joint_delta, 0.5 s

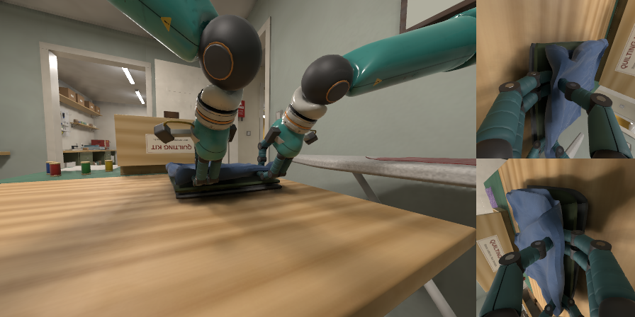R joints 123 91 -94 137 -136 60 84, 551 -214 58, 73 10 -68, -67 -10 -73, 4, tips 0 -10 143, 12 11 145, -12 11 145. L joints 152 26 -109 110 -113 78 130, 530 -52 59, 74 10 -67, 66 11 74, 3, tips 0 10 143, 12 -11 145, -12 -10 145. Torso joints 321. Base. Camera 175 -27 110, 95 -30 -6, -30 -95 0

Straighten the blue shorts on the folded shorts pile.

R500500500500500500500523t500488503i500511502m500511502 L501501501502500501501523t500512504i500491502m500489503 B500500500
